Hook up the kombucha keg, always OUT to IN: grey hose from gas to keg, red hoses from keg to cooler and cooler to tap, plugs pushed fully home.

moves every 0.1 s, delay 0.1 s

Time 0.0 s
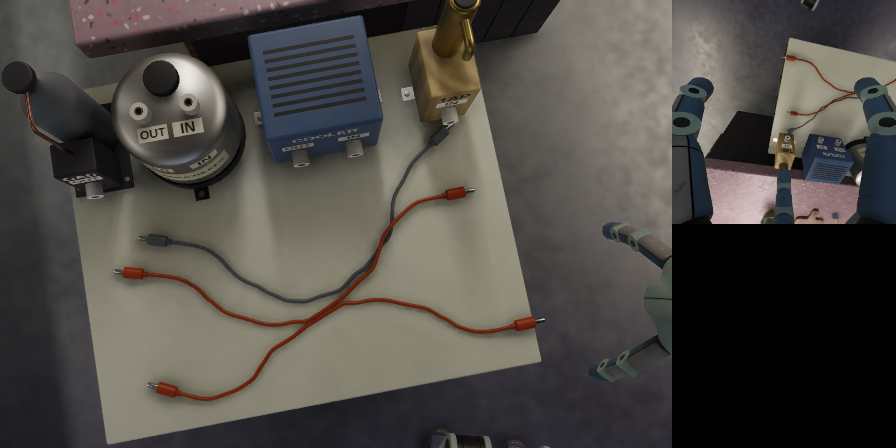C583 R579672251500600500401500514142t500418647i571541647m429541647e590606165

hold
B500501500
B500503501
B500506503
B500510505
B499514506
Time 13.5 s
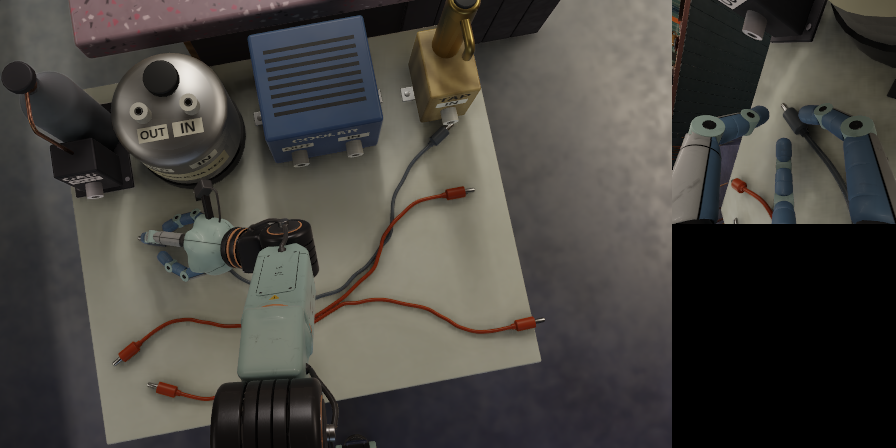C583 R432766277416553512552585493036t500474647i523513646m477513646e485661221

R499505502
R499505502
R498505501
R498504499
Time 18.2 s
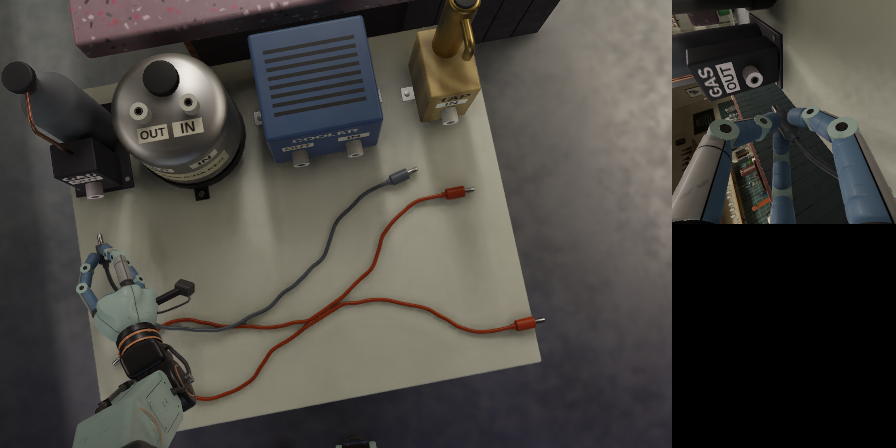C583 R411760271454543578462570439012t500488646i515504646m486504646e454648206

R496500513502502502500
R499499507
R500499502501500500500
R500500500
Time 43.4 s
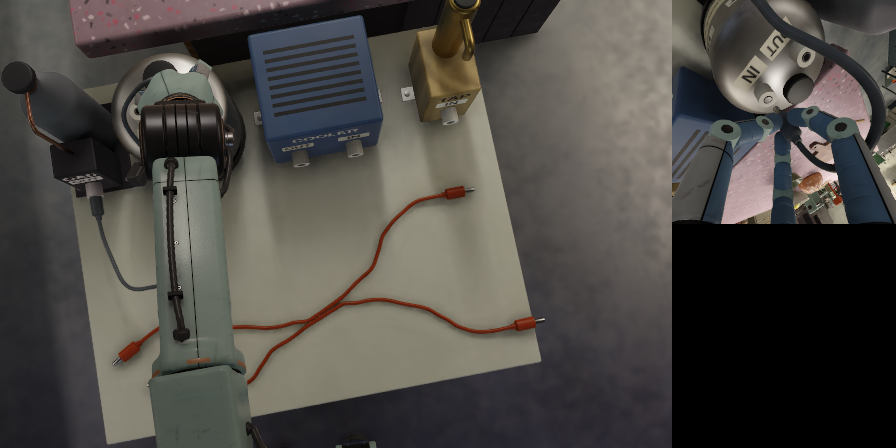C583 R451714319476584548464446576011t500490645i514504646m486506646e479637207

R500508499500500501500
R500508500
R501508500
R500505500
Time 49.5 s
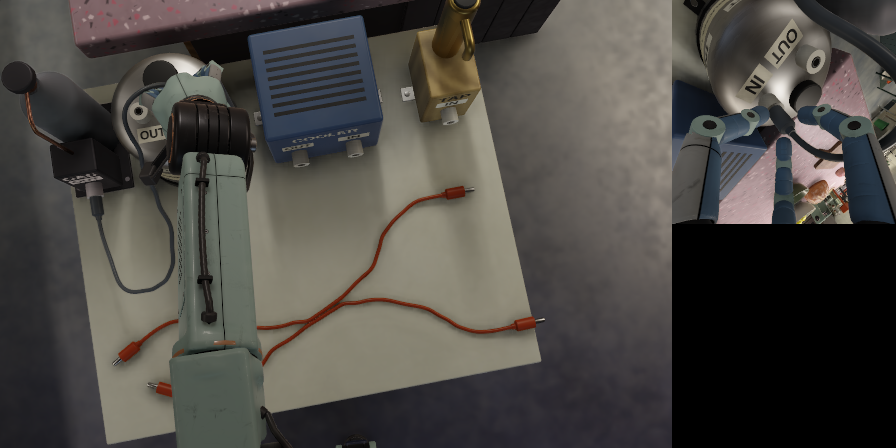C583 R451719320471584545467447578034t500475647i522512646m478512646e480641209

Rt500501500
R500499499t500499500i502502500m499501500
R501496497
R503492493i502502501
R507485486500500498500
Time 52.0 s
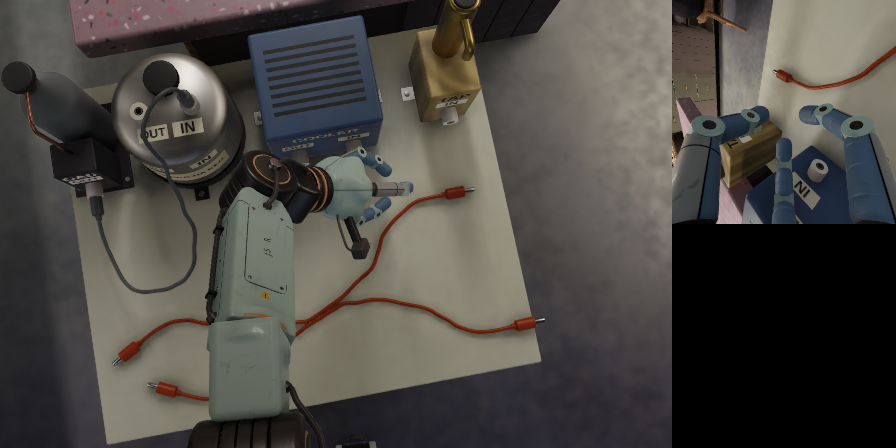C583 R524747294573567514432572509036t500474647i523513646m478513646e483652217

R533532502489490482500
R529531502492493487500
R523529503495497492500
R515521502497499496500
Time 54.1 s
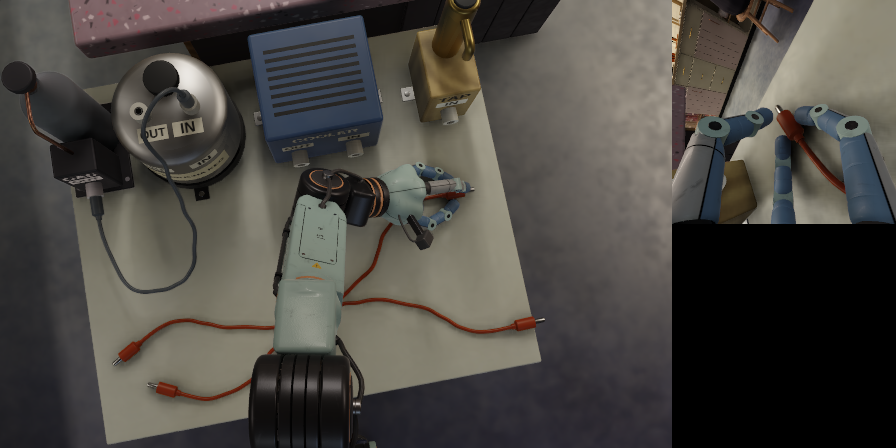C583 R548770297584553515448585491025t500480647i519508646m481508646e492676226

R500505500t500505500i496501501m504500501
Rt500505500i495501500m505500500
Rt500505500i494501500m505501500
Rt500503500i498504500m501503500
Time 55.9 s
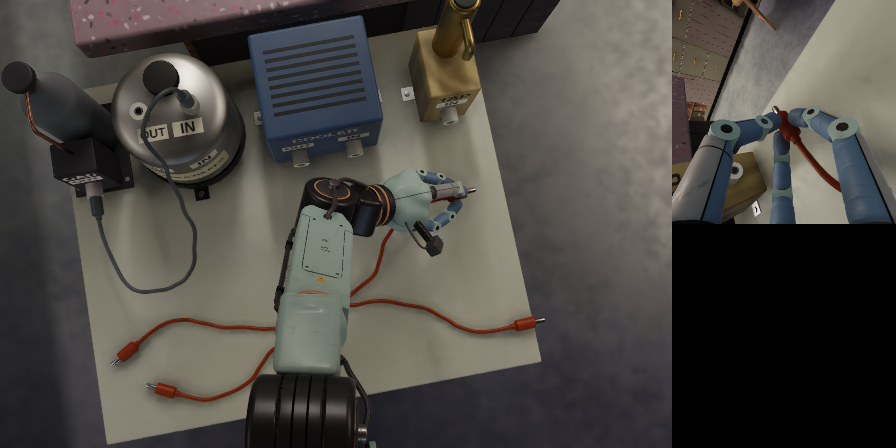C583 R546760292575563521440578480012t500488646i514505646m486505646e493657220

R494487479493483516500
R492490479495482517500
R491492480497483517500
R490493481499483516500
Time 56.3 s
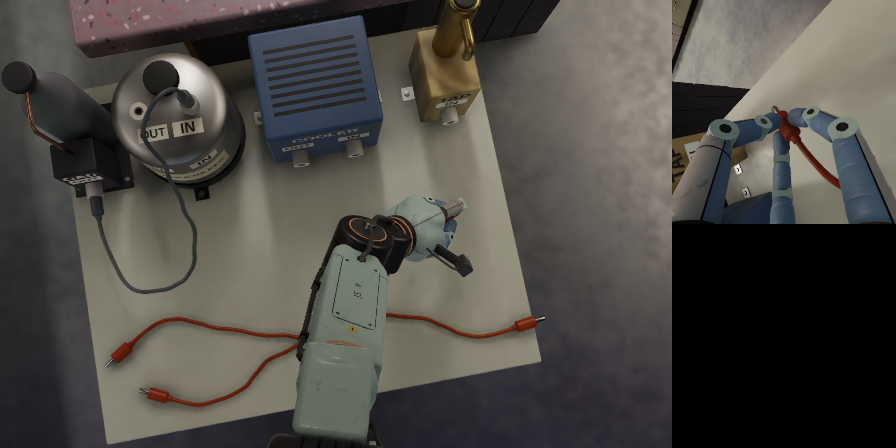C583 R542756283550580533432560458012t500488645i515505646m486505646e499639208

R490495483501483515500
R491497487502486512500
R492498491502489509500
R492501491502490508500
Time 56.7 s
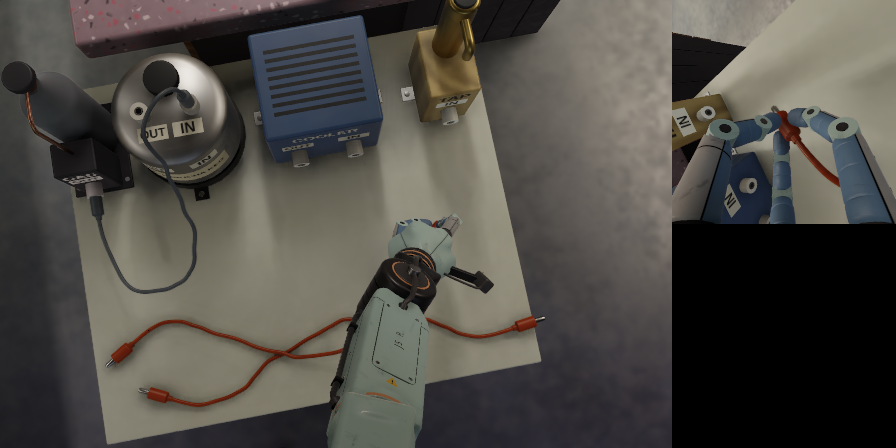C583 R538754278529586542433550445012t500488645i515505646m486505646e502632202

R492501491503490508500
R489502492506487510500
R484503493510482512500
R482504496514481513500
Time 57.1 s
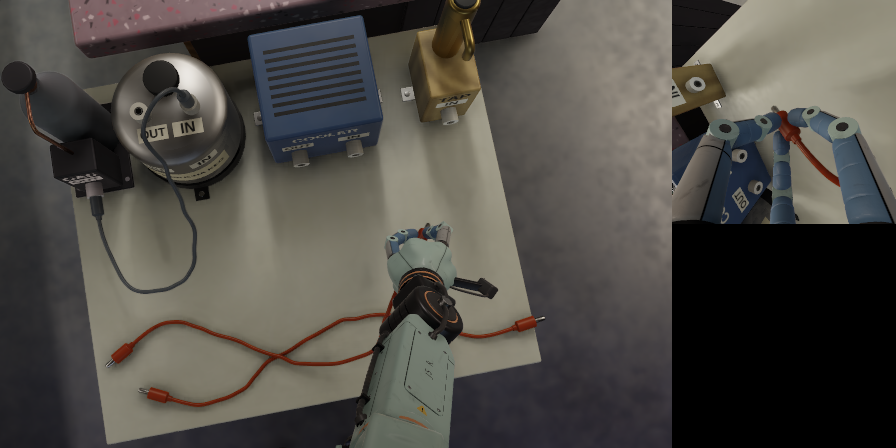C583 R531754275505584554439545435012t500488645i515505646m486505646e507629198

R480506500515481513500
R480508506517481512500
R480509511519482511500
R480510517521484509500
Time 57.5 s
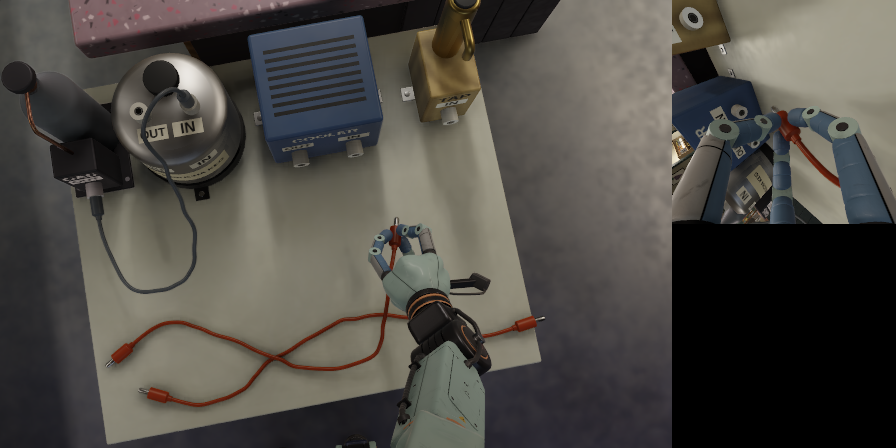C583 R523756277478569569448551432012t500488645i515505646m486505646e513634201

R480510523522486507500
R482510527518488504500t500508497m517494491
R485508529514491502500
R489505523509495501500
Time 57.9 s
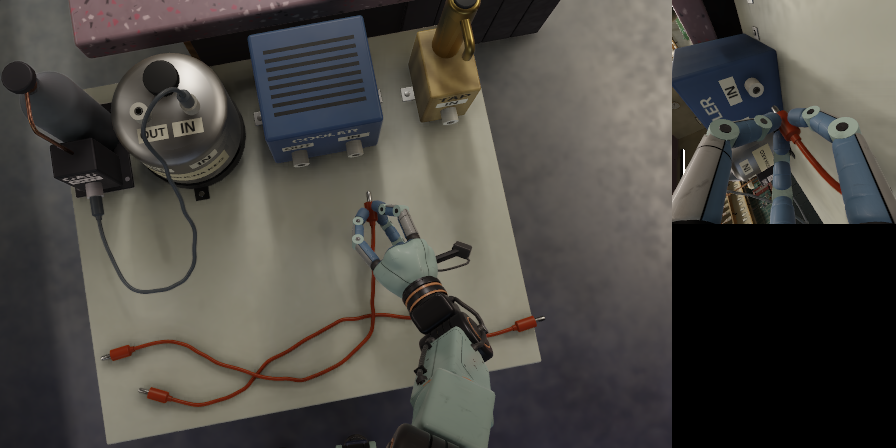C583 R514759289458544579457567440012t500488646i515505646m486505646e520652212

R494503515504498500500
hold
hold
R500500500500500500500
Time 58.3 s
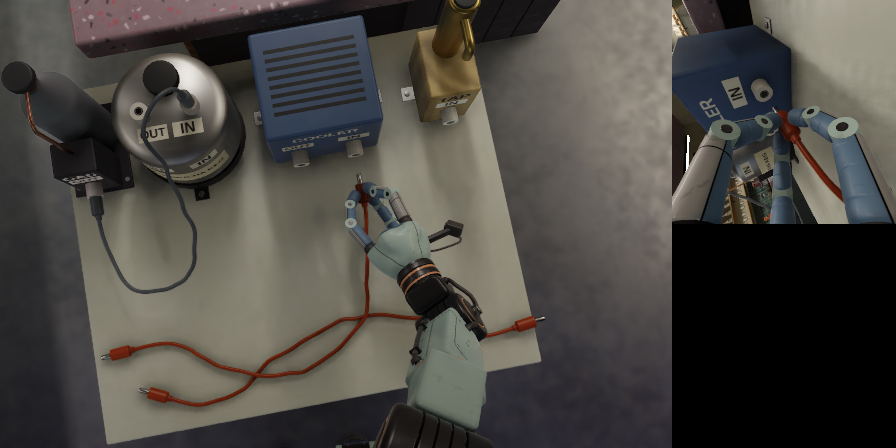C583 R512760293456541580458569442012t500488646i515505646m486505646e520655214

hold
R500500502
R499498511498498500500
R497496519497497499500
R497497517497497499500
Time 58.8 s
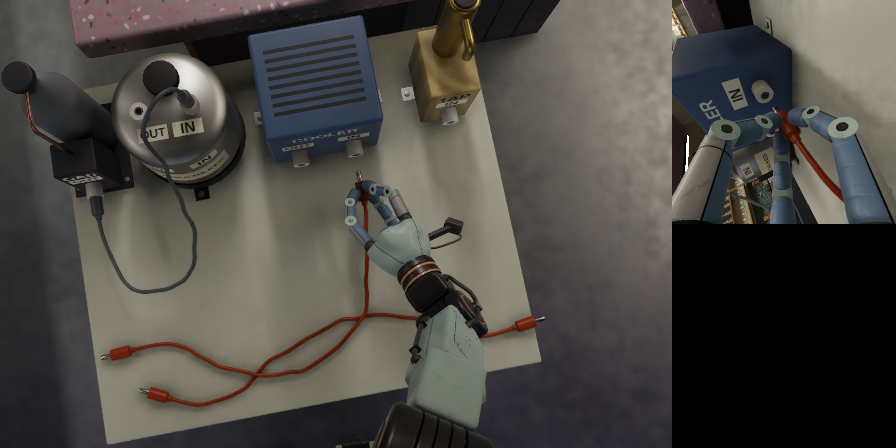C583 R512759296455542578459569440012t500488646i515505646m486505646e519655214

R498499511
R499500508500500500500
R498500508
Ri484494491
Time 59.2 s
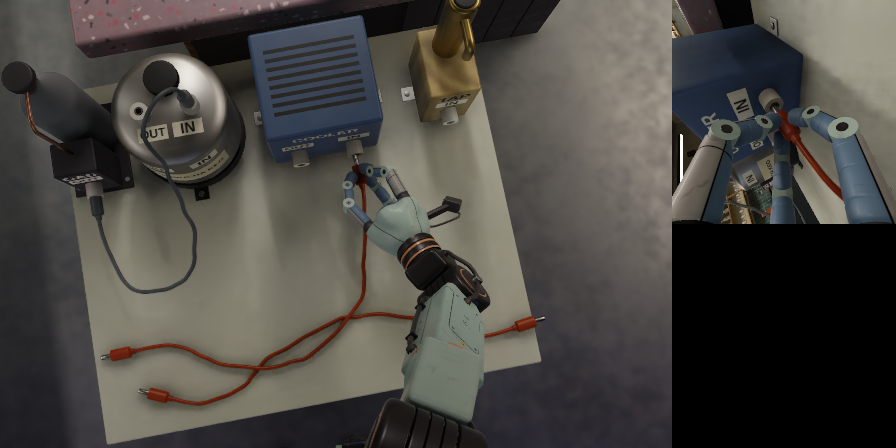C583 R511759301454544577461568438012t500488646i515505646m486505646e518656215

hold
hold
R499500503t500509495i481493489m519491488
R499500505t500514492i475489485m525488483
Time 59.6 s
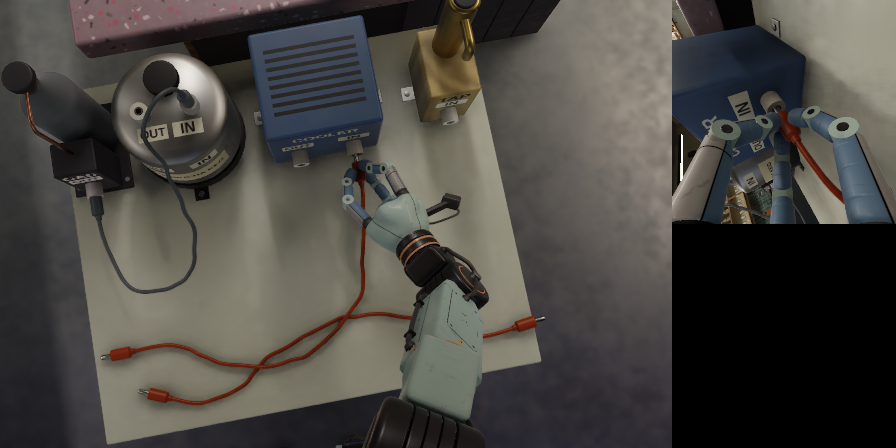C583 R511759302454544577461568438012t500488646i515505645m486505646e518657215

R498500507t500515491i475489484m526487482
R497500508t500514492
R497501509
R498500508
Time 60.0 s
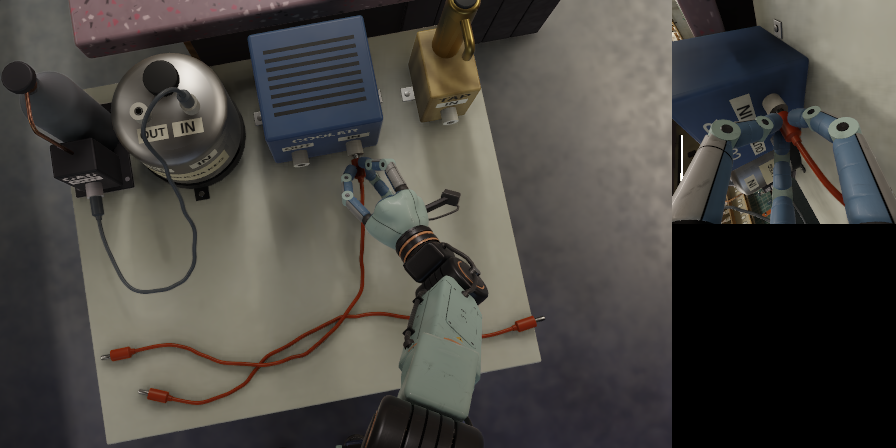C583 R511759304454544577461568438010t500490645i514505645m486505646e518657216

Ri475488484
hold
hold
R499500503t500506497i487494493m514493492
R500500499t500499500i499500500m501500500
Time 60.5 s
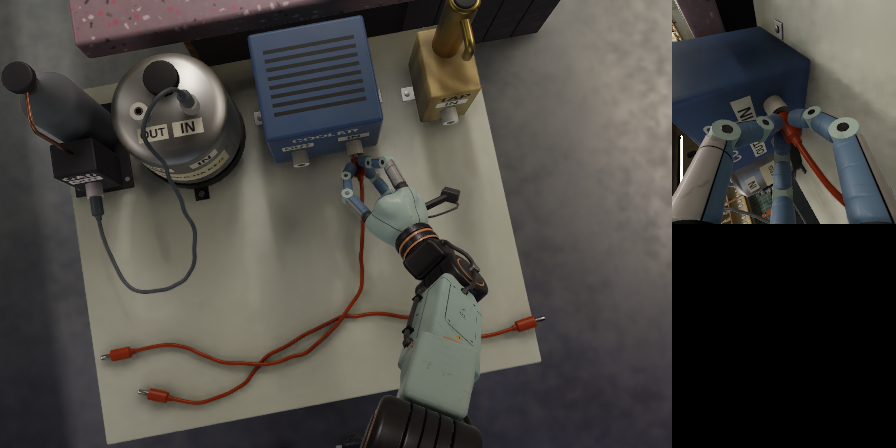C583 R511759304454544577461568438010t500490645i514505645m486505646e518657216

R500500496t500498500i502501500m498501500
R501500492t500496500i503502500m497502500
R501501492t500492500i505504500m495504500
R500502494t500491501i505506500m495505500
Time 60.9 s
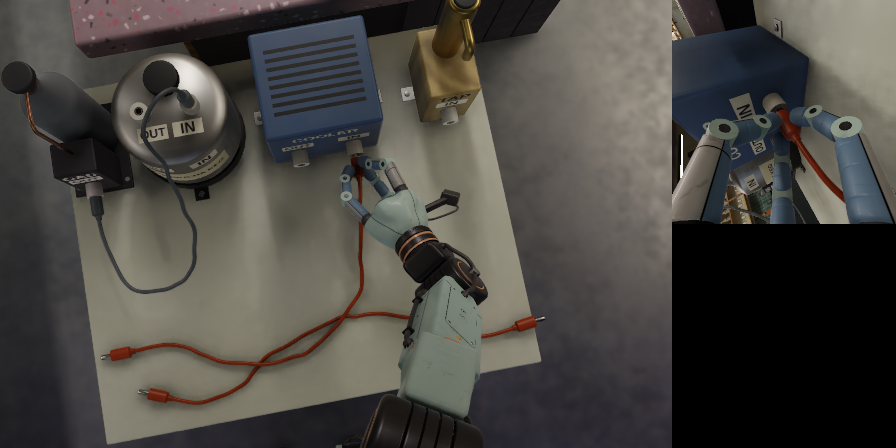C583 R511759303454544577461568438016t500487645i517506646m484506646e518657215

R498503497i502504501m497504500
R498503499t500502501i497500501m504500500
Rt500503501i497499501m504499501
R499500501t500504500i496498500
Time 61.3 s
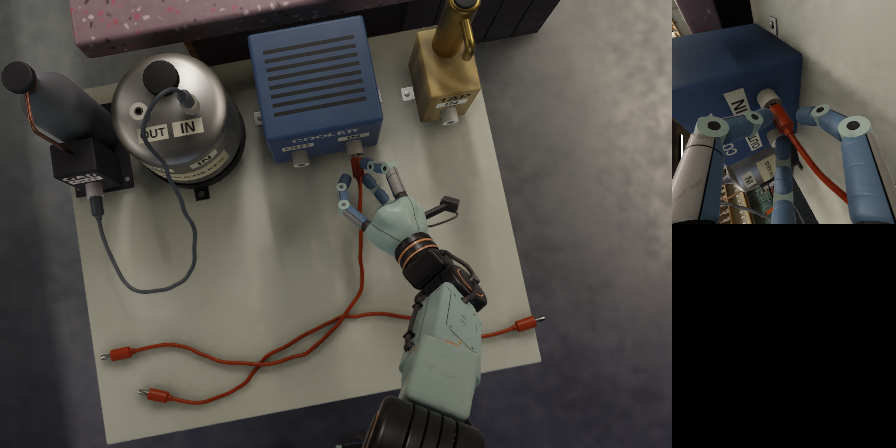C583 R511760301454544577461568438025t500481646i519510647m482510646e518657215

R499500502t500505500i495498500m504498500
Rt500499500i495498500m505497500
R500500501t500499500i496498500m505497499
Rt500505498i494496497m507496497
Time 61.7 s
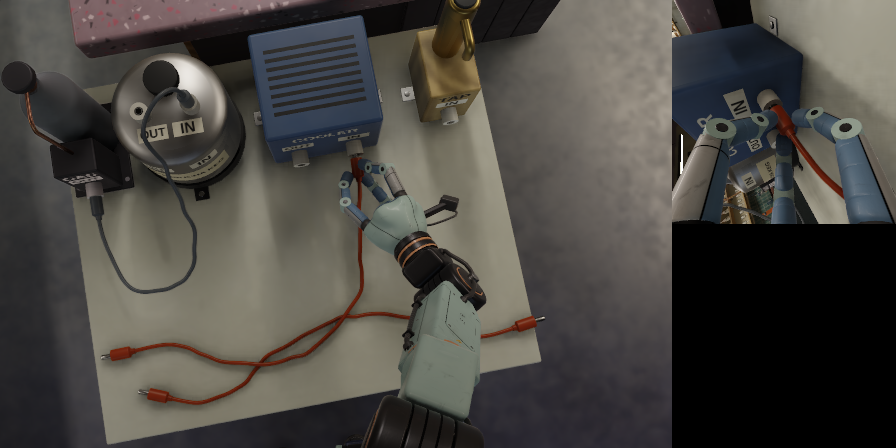C583 R510760301454544577461568438018t500483647i515508647m485508648e518657215

Rt500518492i481489488m520489487
Rt500527485i470483476m531483476
Rt500527482i467481471m533481471
R500501501t500526483i467481472
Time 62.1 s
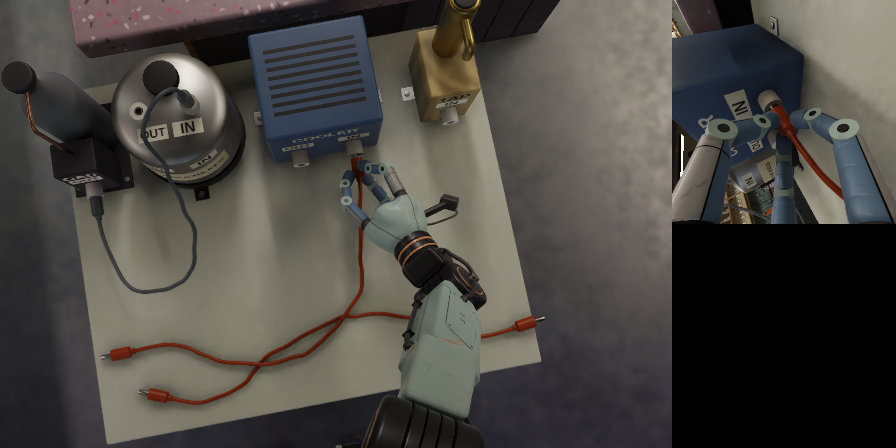C583 R511760302454544577461568438013t500487645i513507646m487507646e518657215

R499502502501499500500t500525484
R499501504
R499501506501498500500
R498501509
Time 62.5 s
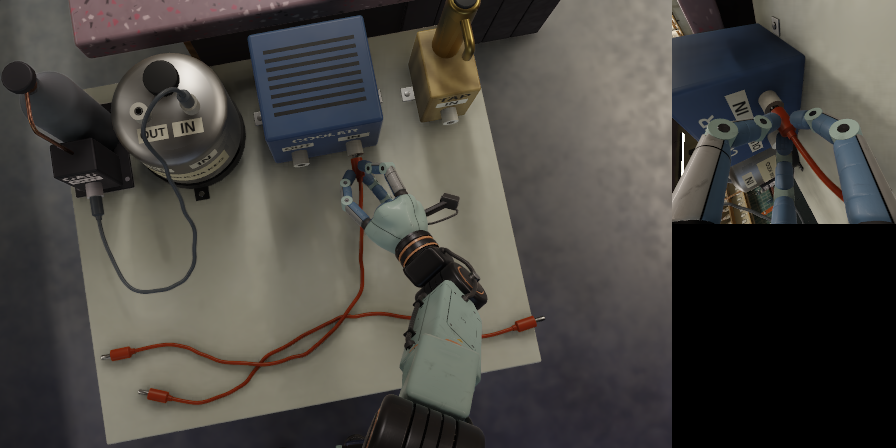C583 R511760302453543577461569439012t500488644i513508646m487508646e518658216

R497501511
R497500511498501500500t500523486
R497500512
R497501511501500500500
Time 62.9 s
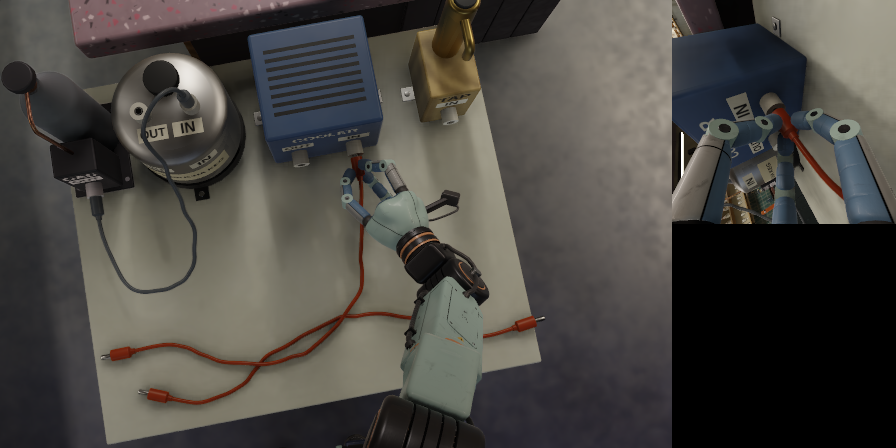C583 R511759304453544577461568438012t500489644i513509646m487509646e518658216

R498503508503499500500t500523485i468480473m532480473
R497503508503499500500
hold
hold
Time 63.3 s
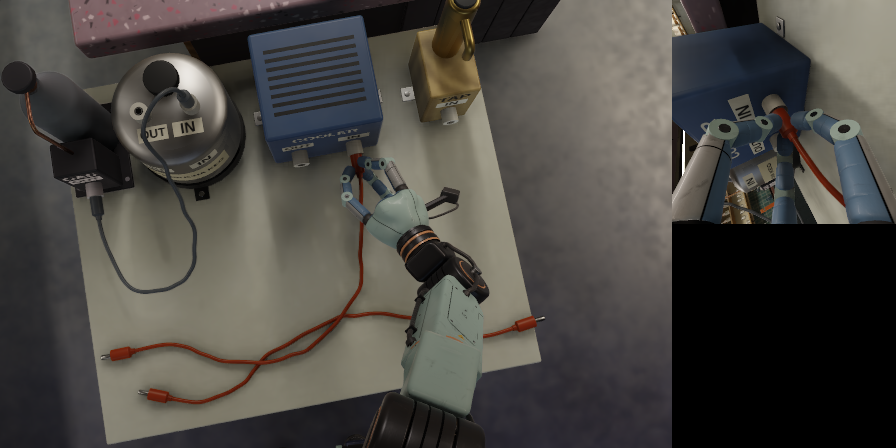C583 R511760304452541577462570439012t500489644i513509645m487509645e519660216

R498501504
R499501500
R500500498
R500500497t500518489i474485482m526485481
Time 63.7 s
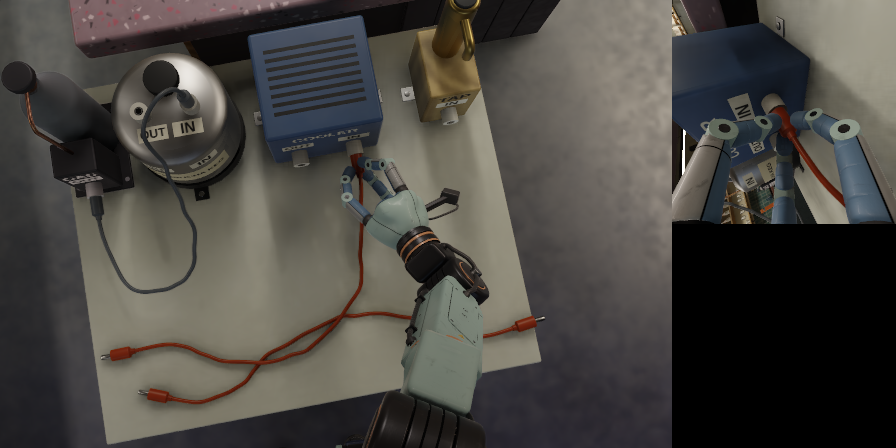C583 R511760304452541578462570439012t500489644i513508645m487508646e519659216

R500500497t500507496i490495495m510495495
R500500496t500500499i500501500m499501500
Rt500498500i502502500m498502500
Rt500497500i503503500m496503500
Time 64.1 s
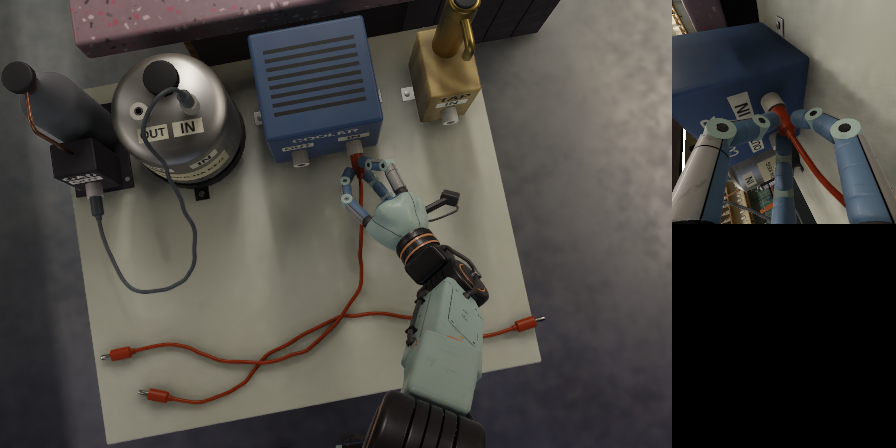C583 R511760303452541578462570440017t500485645i515509646m485508646e519659216

R501500497t500493500i506504500m495504500
Rt500491500m495503500
Rt500493501i504502500
Rt500497501i501500500
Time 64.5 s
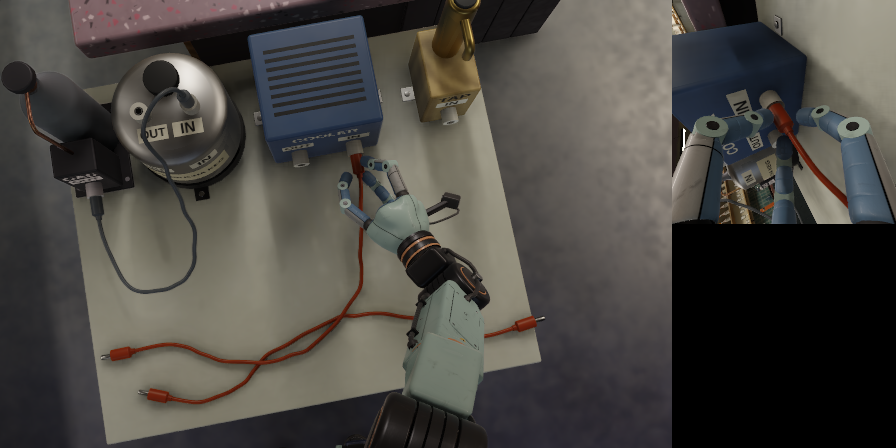C583 R511760302452541578462570439030t500478645i520512646m481512646e519659216

R500499500t500498501i502501500m497501500
R502497497500501501500
R505494493499502501500
R510489486497504501500t500499500
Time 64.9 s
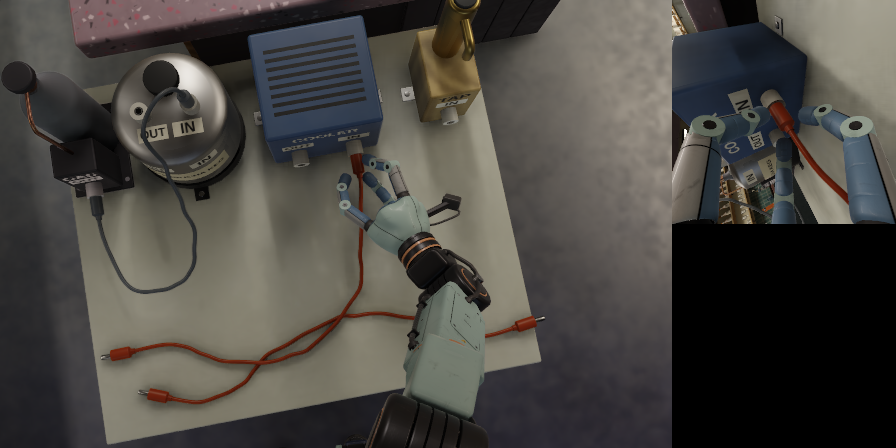C583 R512758301453541578460569440035t500475646i522513646m478513646e519657215

R511486480495507502500
R504486479490513505500
R495489480486518509500
R487492481484521511500
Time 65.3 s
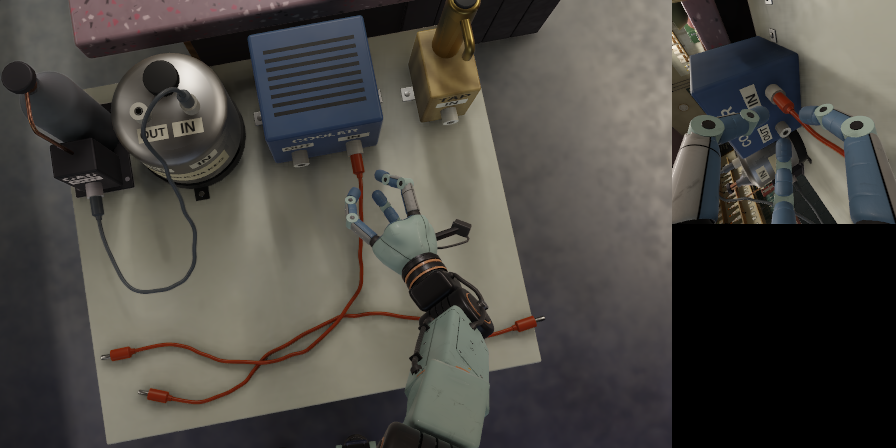C583 R514753293462547579448560439036t500474646i522513646m477513646e518648211

R485495483484522512500
R483496485485522512500
R483497486485522512500
R482497486486522512500
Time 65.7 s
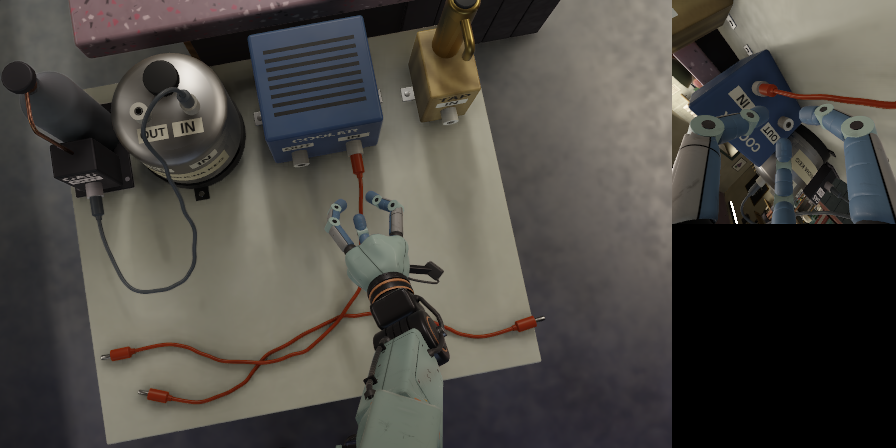C583 R508752285480561577418532453036t500474646i522513646m477513646e505634204

R481497486486523513500
R480498487487523513500
R480498487488523513500
R479498486488523514500
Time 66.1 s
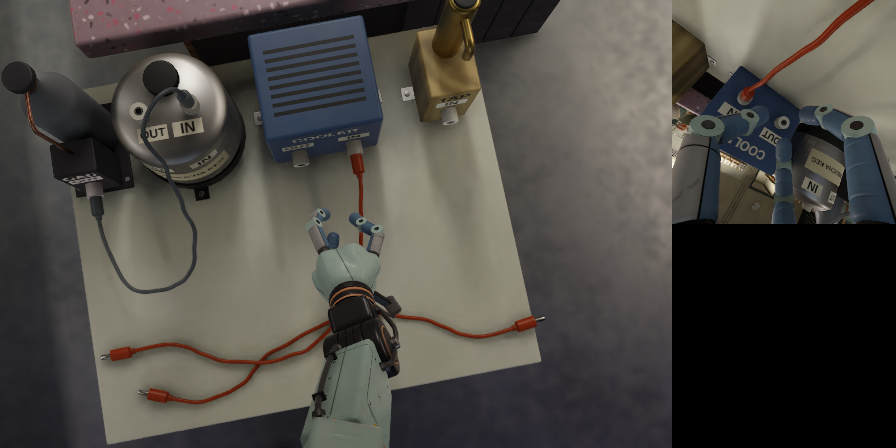C583 R499751279492572569402507481036t500474646i522513646m477513646e496628198

R478498485489523514500
R478499486489523514500
R477499487489523514500
R477499487489523514500
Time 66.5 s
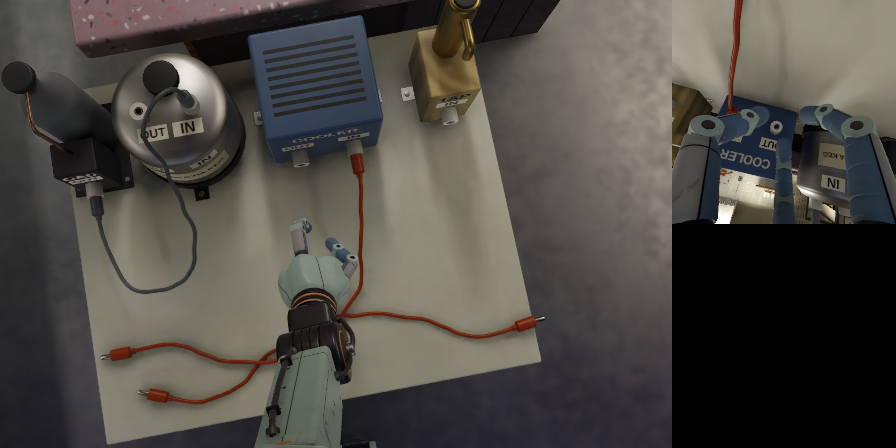C583 R490751273498581558402485516036t500474646i522513646m477513646e489624194

R477499486489523514500
R478500486489523514500
R477500487489523514500
R477500487489523515500
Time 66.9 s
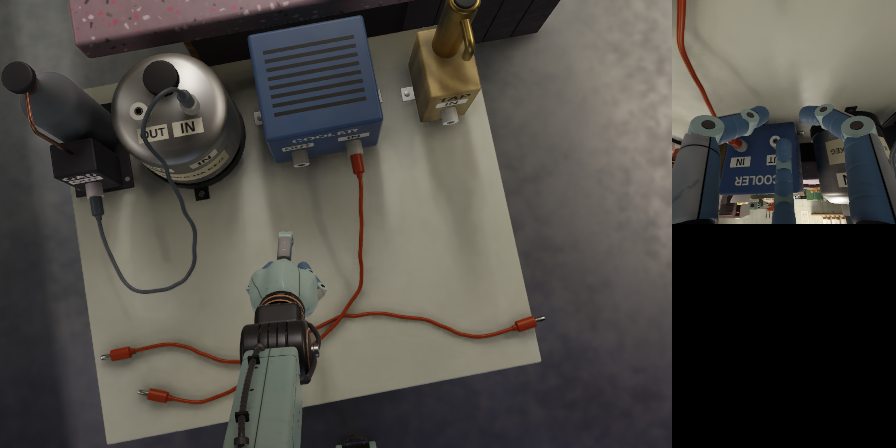C583 R480751266497589545419471552036t500474646i522513646m477513646e485621191

R476500487489524515500
R475501487488523515500
R477501487487523514500
R478501488487523514500
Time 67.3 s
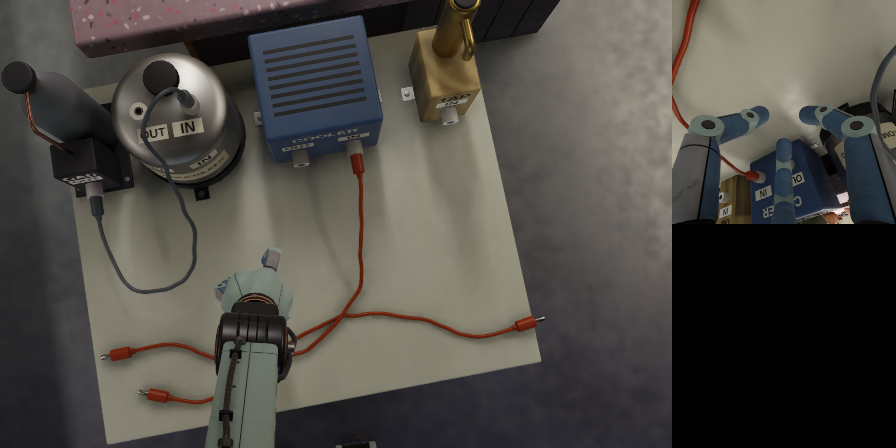C583 R470751260491595531451469581036t500474646i522513646m477513646e482621190

R479501488486523514500
R479501488486524515500
R480501489486523514500
R481502489485522514500
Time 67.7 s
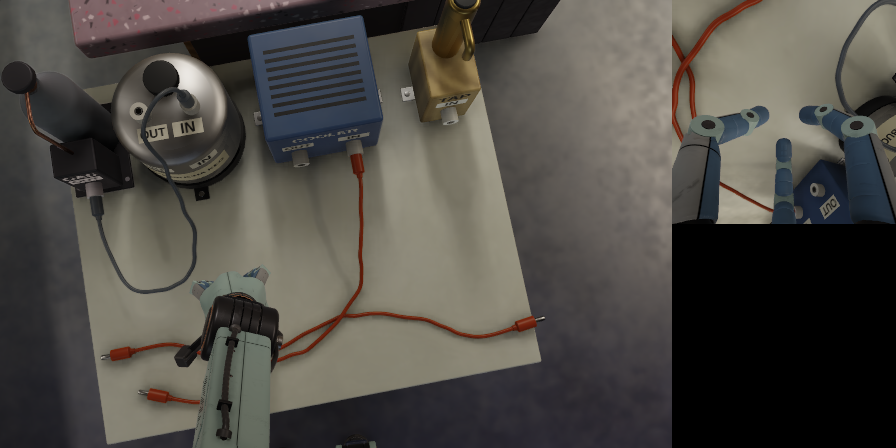C583 R461752254479596517489481597036t500474646i522513646m477513646e482622191

R481502489484522514500
R482503489483522513500
R482503490483522513500
R483503491482522513500
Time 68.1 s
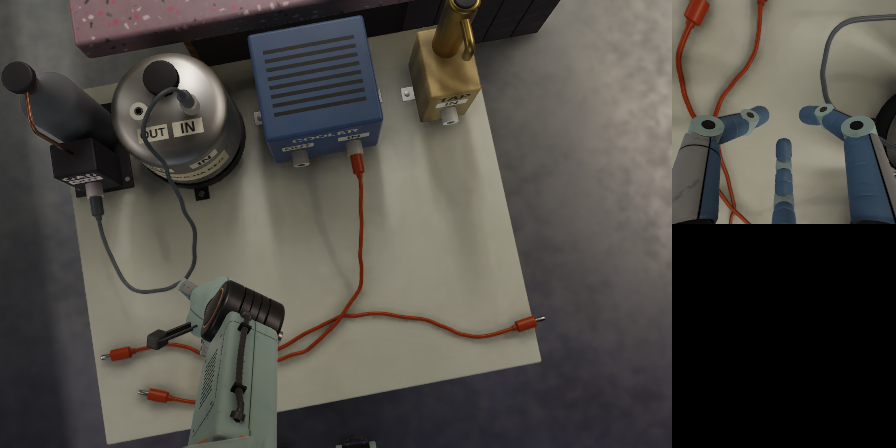C583 R453753250465594504520503598036t500474646i522513646m477513646e482624194

R484503491482521512500
R484503491482521512500
R484504490481521512500
R485504491480520512500
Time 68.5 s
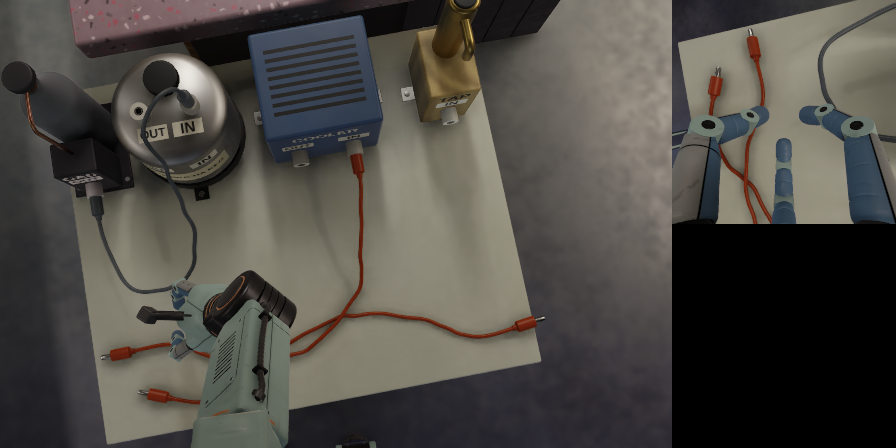C583 R444754245446584493549538579036t500474646i522513646m477513646e483630200

R485505491479519512500
R483506490479518512500
R482507489479517512500
R481508488478517512500
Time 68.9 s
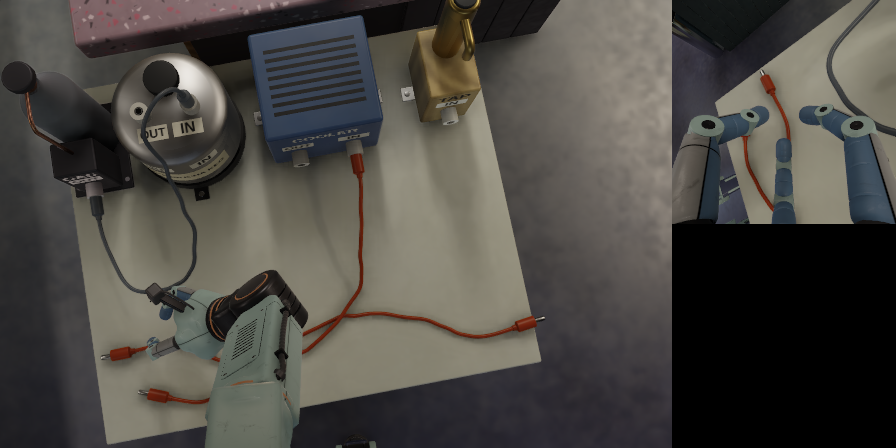C583 R436756241429569486557568547036t500474646i522513646m477513646e483637207

R480510489478515511500
R480513489481511509500
R481514490485507507500
R487513493492503504500
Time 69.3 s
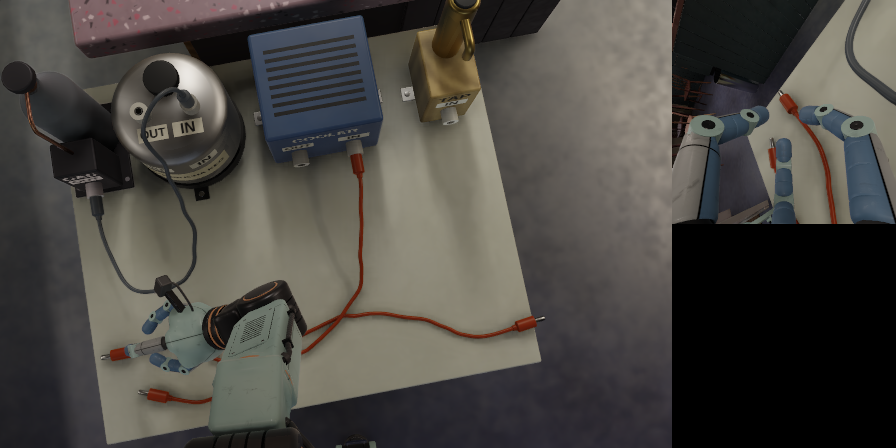C583 R427761236418554481552584515036t500474646i522513646m477513646e481647213

R492510497497500501500
R497506499
hold
hold
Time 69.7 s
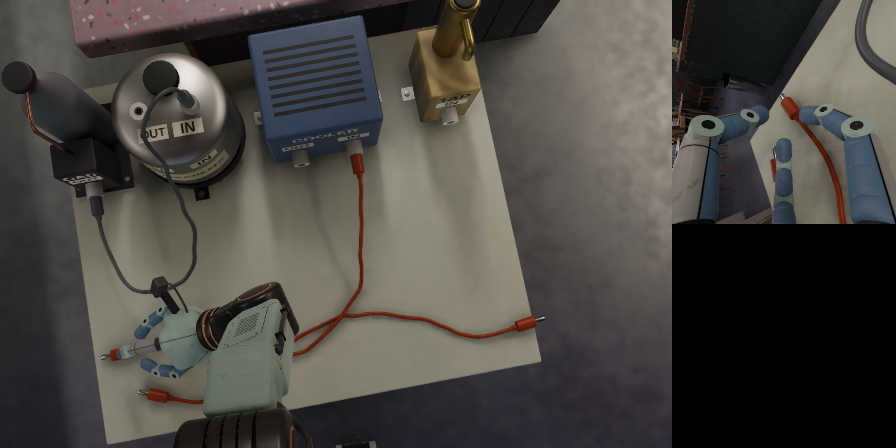C583 R425763235417553480551585512036t500474646i522513646m477513646e480650215

hold
R493502498500501500500
R485505496500502500500
R483507495500502500500
R485508495500502500500
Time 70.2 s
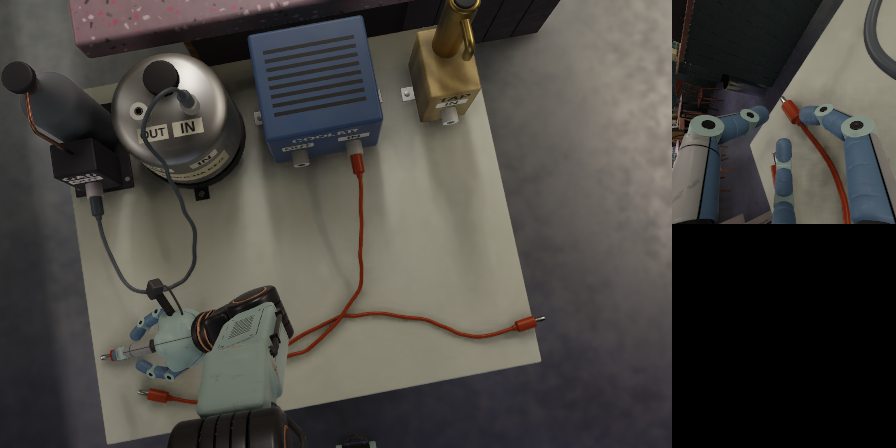C583 R421765234417553481551585512036t500474646i522513646m477513646e477651215

R489508496
R493508498
R497507500
R499506500t500504500i497498500m503498500
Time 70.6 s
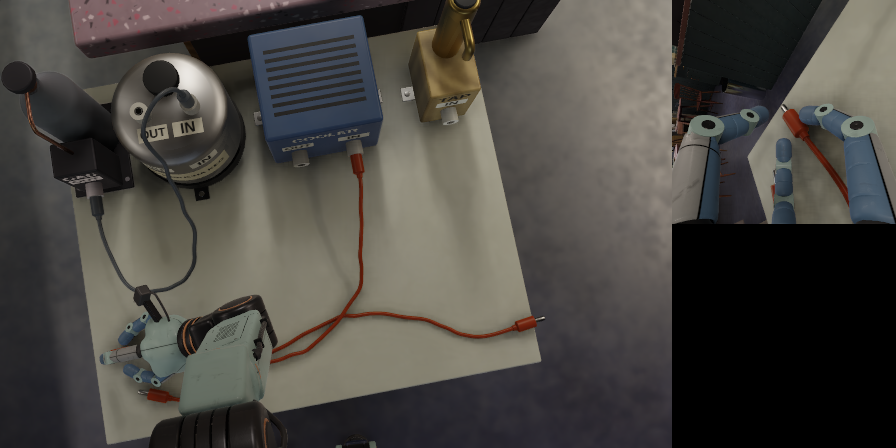C583 R417768233417553483552585511036t500474646i522513646m477513646e474653216

R500505500
R500505500t500504500i496498500m503498500
R500505500t500504500i496499500m504499500
R500505500t500504500i496500501m504500501
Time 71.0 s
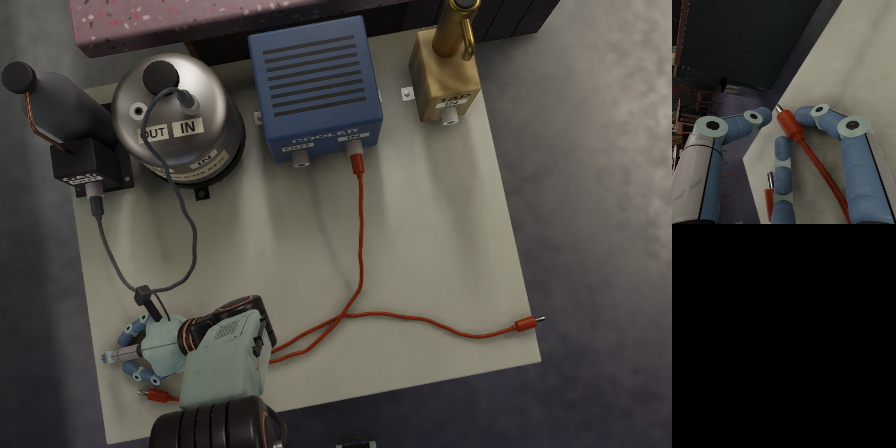C583 R417770233417553483551585511027t500478646i519508646m480509646e474655217

Rt500504500i496501501m504501501
R499504499t500504500i496501501m504502501
Rt500504500i495501500m505501500
Rt500504500i495501500m505501500
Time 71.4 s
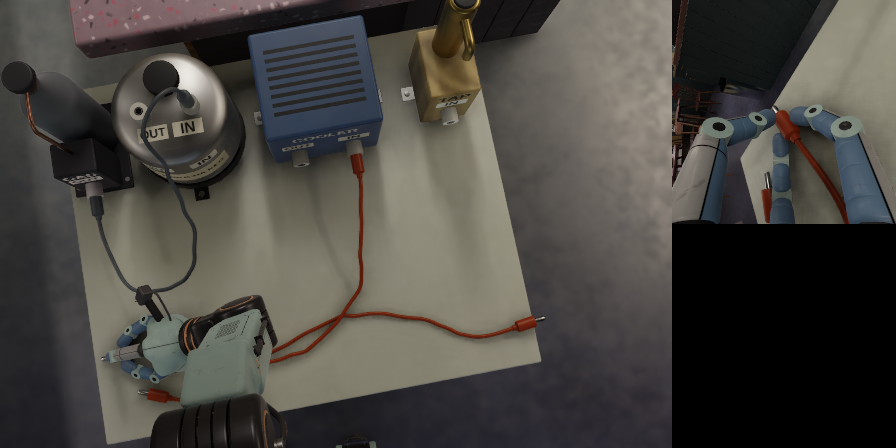C583 R417771233417553483552585511018t500483646i516505646m483505646e474655217

Rt500504500i499504500m501504500
Rt500501500i498503500m502504500
Rt500503498i494501498m506501498
Rt500506497i490498496m510498496
Rt500506497i489498496m511498496
hold
R500501500t500507497i488497495m512498495
R500497500t500511494i483494491m517495491
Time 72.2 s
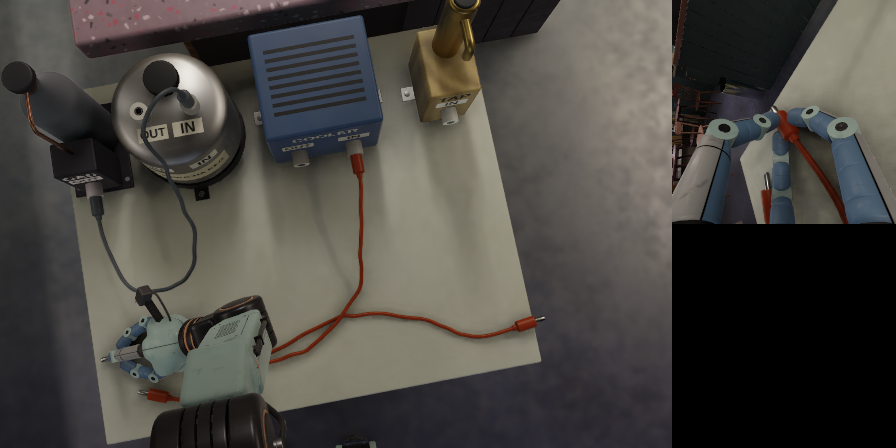C583 R417771233417553483552585511013t500487646i514504646m485504646e474655217

R500490500501500500500t500512494i482494490m518494490
R500478503504498500500i481493489m518493490
R501469508508495499500t500510495
R503465518512490497500t500509495
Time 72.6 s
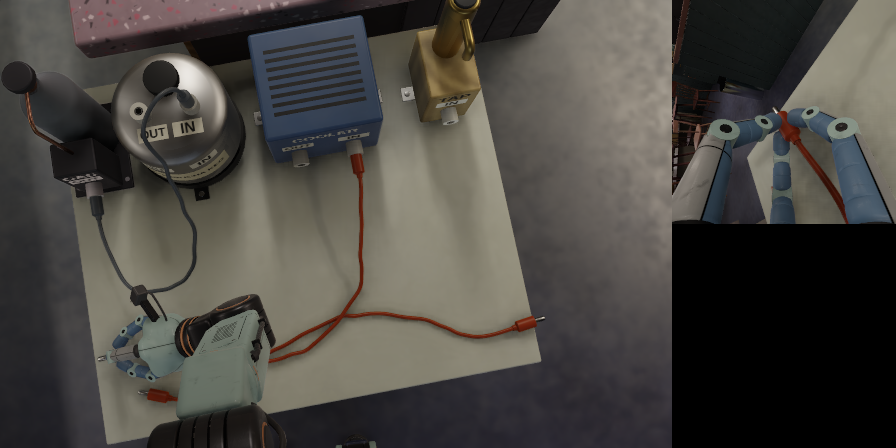C583 R417763234418554483552584518011t500489645i514504646m486505646e475648213

R504464526516485495500
R504465531519483493500
R504468532519482492500
R505468534520482490500
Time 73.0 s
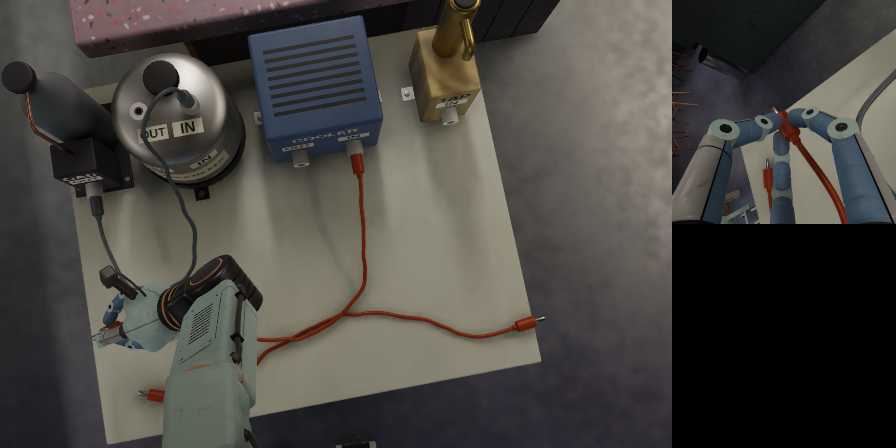C583 R419748246428567480551570551011t500489645i514504646m486505646e476638206

R506469535520484489500
R505469536520486489500
R505469537520486488500
R505468538520487487500
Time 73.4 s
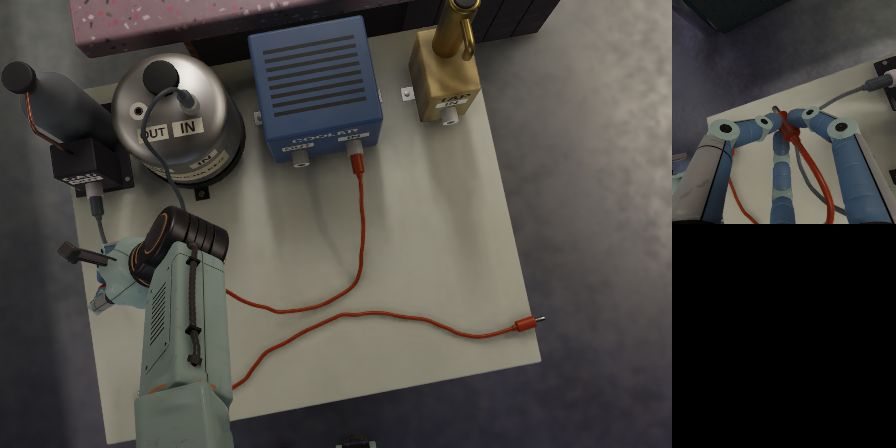C583 R422735263445583488545541579011t500489645i514505646m485505646e474633201

R506469539520489487500
R506469540520490487500
R506469541520491486500
R506471541520491485500
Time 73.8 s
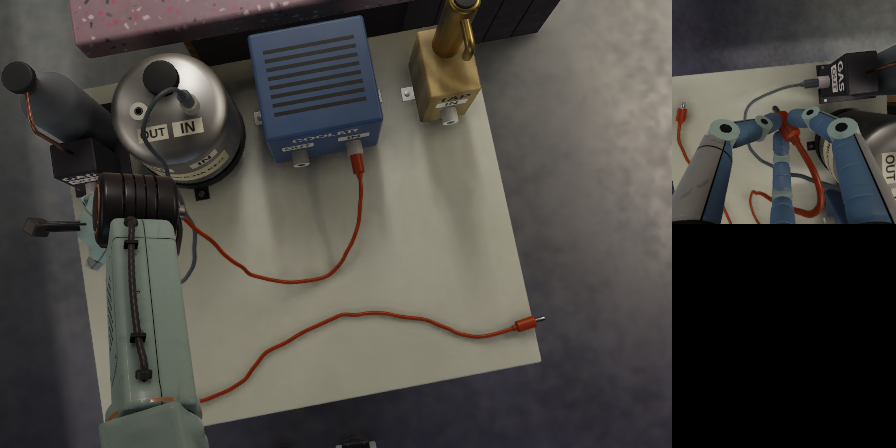C583 R426722280463593507536507593011t500489645i514505646m485505646e472631199

R506473540520492484500
R506474540519493484500m519494490
R505477539519493483500
R506481540518493483500
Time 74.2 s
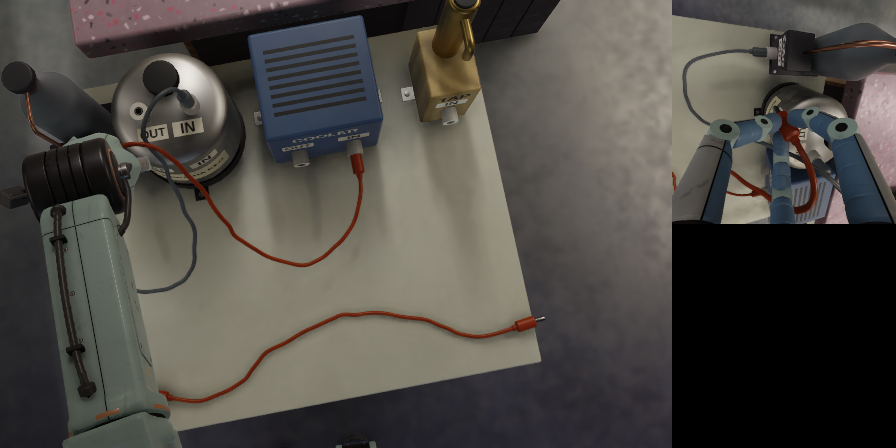C583 R429711296481594527525478594011t500489645i514505646m485505646e470632199

R505484539517494483500
R505495535514496486500
R504504529510498489500
R503510518
